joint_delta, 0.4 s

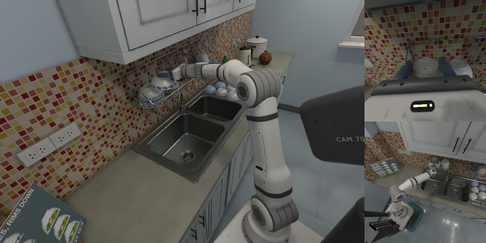R joints 22 20 88 96 41 74, 764 -129 1274, 93 32 -15, 32 -95 0, 71. Torso joints 446. Base. Camera -4 398 1630, 63 -50 -59, -67 -74 -8

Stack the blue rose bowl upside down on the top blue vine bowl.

R441599370480461538489 B500500500
